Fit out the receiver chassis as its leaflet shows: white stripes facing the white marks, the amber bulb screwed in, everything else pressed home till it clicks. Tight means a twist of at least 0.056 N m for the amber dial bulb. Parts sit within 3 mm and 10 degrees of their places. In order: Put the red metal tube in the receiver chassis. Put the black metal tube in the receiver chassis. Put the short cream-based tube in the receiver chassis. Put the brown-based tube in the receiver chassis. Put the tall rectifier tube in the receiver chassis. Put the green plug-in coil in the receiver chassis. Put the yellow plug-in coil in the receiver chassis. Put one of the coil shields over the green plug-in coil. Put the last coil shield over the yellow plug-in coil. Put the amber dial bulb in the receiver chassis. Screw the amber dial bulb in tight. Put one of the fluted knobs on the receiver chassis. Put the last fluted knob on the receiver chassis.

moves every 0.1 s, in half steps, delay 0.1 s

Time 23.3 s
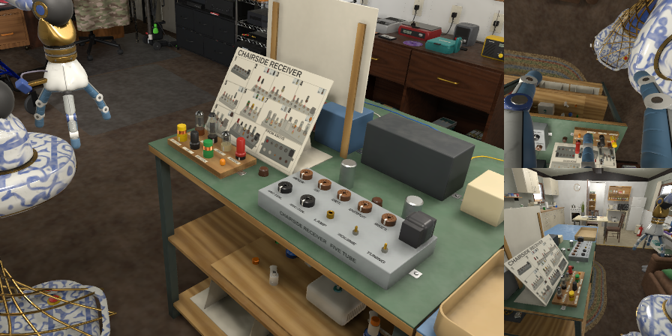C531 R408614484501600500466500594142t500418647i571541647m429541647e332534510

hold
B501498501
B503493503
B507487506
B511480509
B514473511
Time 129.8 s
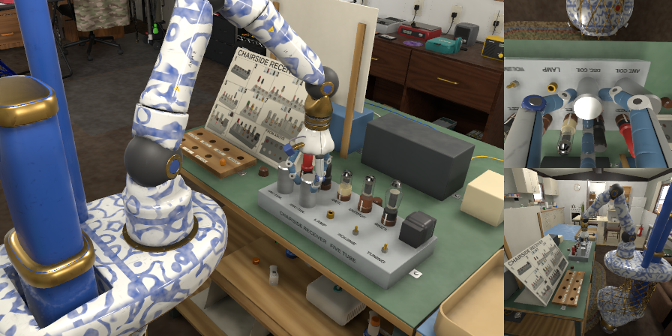C531 R541654498499600499478501598038t500472646i524513646m478513645e485542481

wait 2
R504500499t500509497i489494496m509495496
Rt500500499i499500500m501500500
Rt500499500i501500500m499500500
R504496501t500499500i501501500m499501500
R502478502t500498500i501501499m499501499
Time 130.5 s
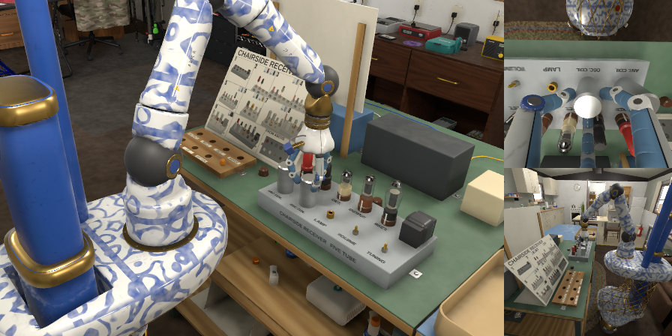C531 R541654498499600499478501598041t500470646i526514647m477513646e484541481

R497460507t500498500i502501500m498501500
R476464531500498500500t500496500i503502500m497502500
R450480557500494500500t500497500i503502500m496502500
R435492572500490500500t500499500m497502501
R432500577500490500500m497501501
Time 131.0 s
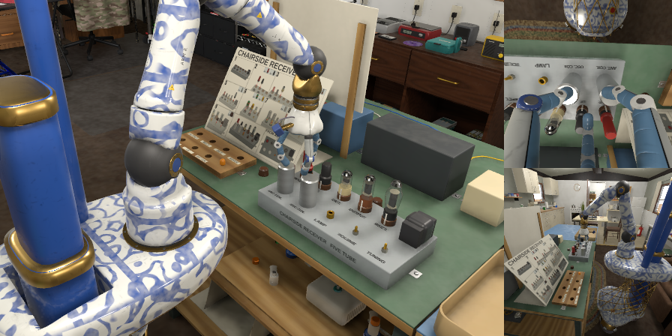C531 R533645507500600499475501597049t500466647i529516647m473516646e478538476

R432504577500490502500m498501501
R432504577500490502500i500501500e463498508
R430504579500490502500
R430504577502490502500
R430504577502490500500
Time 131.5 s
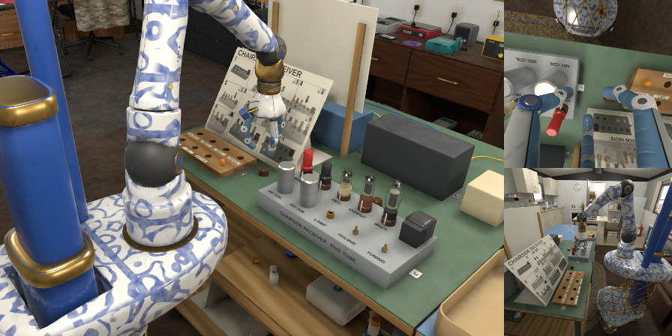C531 R512645528500600499466501594051t500466647i529517647m471517647e470537479

R430504579502490500500
R430504579500490502500
R432506577502490502500
R435526572502490502500
R445550562502492502500e469528557
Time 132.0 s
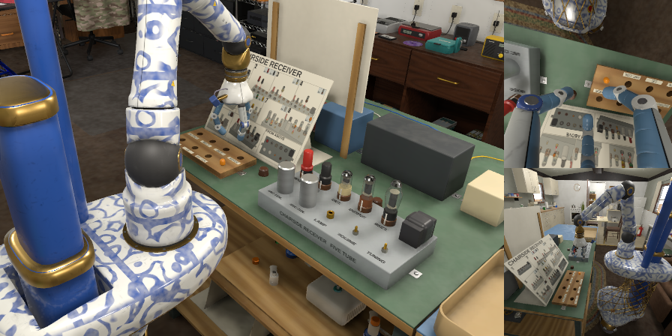C531 R491646549500600499457501590051t500466647i529517647m471517647e464540486

R469576539
R489590517502498500500
R501580504
R504556499
R505532497
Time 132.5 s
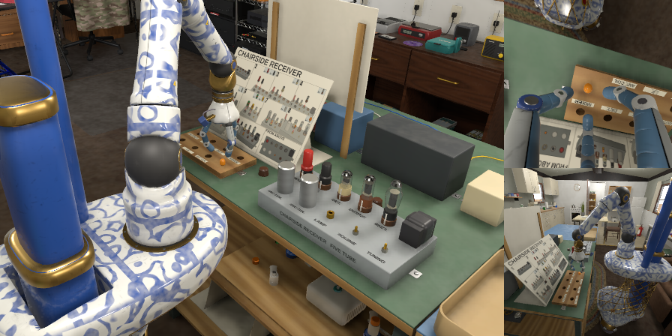C531 R484665557500600499454501589051t500466647i529517647m471517647e462548500

hold
R504504499
hold
hold
R500518498t500505500i496497500m505497500
R499532494
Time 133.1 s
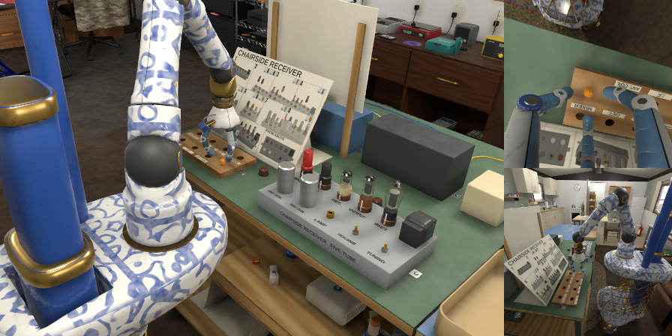C531 R484667557500600500454500589051t500466647i529517647m471517647e462549502

R499534496t500505500i496497500
R502528498t500504500i496498500m504498500
R504516499t500503499i496498499m504498499
Rt500508497i490494496m511494496
Rt500502499i498499499m502499499
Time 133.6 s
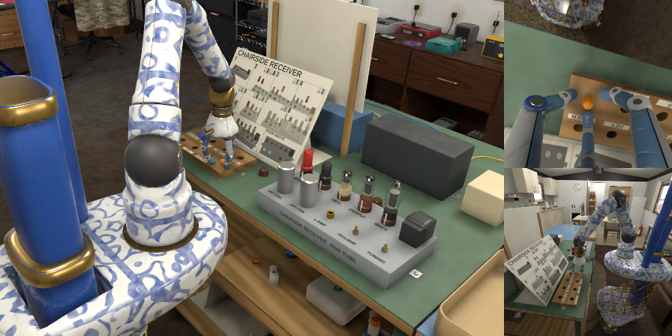C531 R484674556500600500454500589037t500474647i523513646m477513647e463552505

Rt500506498i493496497m507496497
Rt500497502i504502502m495503502
hold
Rt500501502i500500503m500500503
R504500499i498499501m502499501
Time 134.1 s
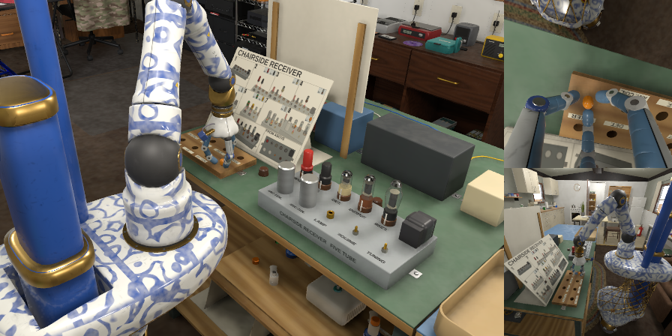C531 R484674556500600500454500589031t500476646i520511645m480512646e463552505

Rt500505500i496498500m504498500
R502504500t500506500i495497500m505497500
R502506500t500505500m505497500
Rt500505500i495498500m505497500
Rt500505500i495497500m505497500
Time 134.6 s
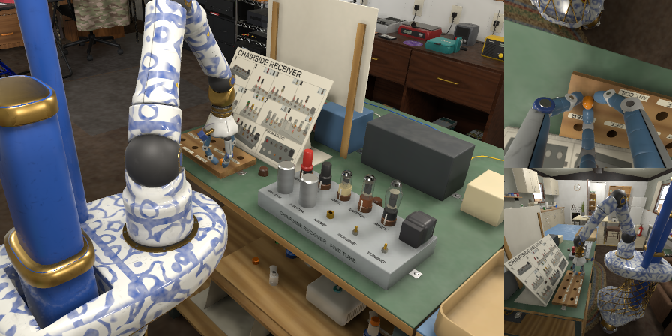C531 R484674556500600500454500589021t500482647i517509647m484509647e463552505

Rt500505500i495497500m505497500
Rt500502499i498499499m503498499
Rt500505497i494497496m507496496
Rt500508495i490494493m511494493
Rt500509495i488493493m512493492
